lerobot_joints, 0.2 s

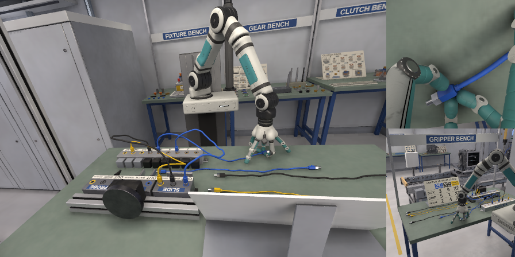R joints -38 34 115 0 31 -163, 435 292 1, 0 0 -100, -93 -35 0, 17, tips 0 -17 133, 106 -34 135, 9 14 132, -9 13 132, -105 -34 135. Torso joints 659. Base. Camera 1152 87 473, -90 -14 -41, -10 99 -11
{"j1.pos": -37.7, "j2.pos": 33.7, "j3.pos": 114.7, "j4.pos": 0.1, "j5.pos": 31.3, "j6.pos": -163.2, "grip.pos": 11, "thumb_x.pos": 0.0, "thumb_y.pos": -17.3, "thumb_z.pos": 132.5, "index_x.pos": 106.1, "index_y.pos": -34.2, "index_z.pos": 135.0, "middle_x.pos": 8.9, "middle_y.pos": 13.6, "middle_z.pos": 132.2, "ring_x.pos": -8.9, "ring_y.pos": 13.5, "ring_z.pos": 132.2, "little_x.pos": -105.3, "little_y.pos": -34.0, "little_z.pos": 135.4, "t1.pos": 658.8, "forward.pos": 0.0, "left.pos": 0.0, "turn_left.pos": 0.0}

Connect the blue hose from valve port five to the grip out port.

{"j1.pos": -37.7, "j2.pos": 33.9, "j3.pos": 114.6, "j4.pos": 0.2, "j5.pos": 31.5, "j6.pos": -163.2, "grip.pos": 13, "thumb_x.pos": 0.0, "thumb_y.pos": -19.3, "thumb_z.pos": 132.6, "index_x.pos": 106.5, "index_y.pos": -34.0, "index_z.pos": 134.5, "middle_x.pos": 10.9, "middle_y.pos": 15.5, "middle_z.pos": 132.2, "ring_x.pos": -10.9, "ring_y.pos": 15.5, "ring_z.pos": 132.1, "little_x.pos": -105.0, "little_y.pos": -33.6, "little_z.pos": 135.7, "t1.pos": 658.8, "forward.pos": 0.0, "left.pos": 0.0, "turn_left.pos": 0.0}
